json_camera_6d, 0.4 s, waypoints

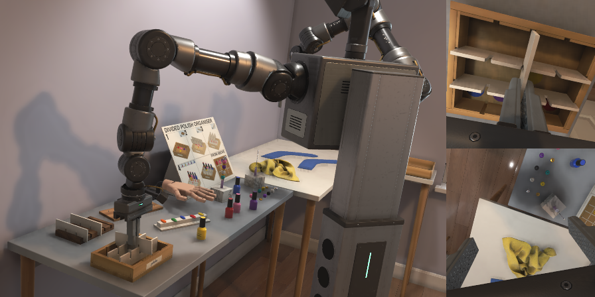R 294 -177 1953, -11 97 22, -99 -8 -12, 110. L -247 251 1295, -5 98 20, -46 15 -87, 3. Base. Camera 628, 10 -97 -23
{"right": {"position": [0.294, -0.177, 1.953], "rotation": [0.103, 0.233, -0.967, -0.989, -0.079, -0.124], "gripper": 0.110}, "left": {"position": [-0.247, 0.251, 1.295], "rotation": [0.886, 0.130, -0.445, -0.461, 0.155, -0.874], "gripper": 0.003}, "base": [0.000, 0.000, 0.000]}

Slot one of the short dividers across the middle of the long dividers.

{"right": {"position": [0.294, -0.177, 1.953], "rotation": [0.103, 0.233, -0.967, -0.989, -0.079, -0.124], "gripper": 0.110}, "left": {"position": [-0.248, 0.271, 1.299], "rotation": [0.881, 0.191, -0.432, -0.462, 0.156, -0.873], "gripper": 0.000}, "base": [0.000, 0.000, 0.000]}
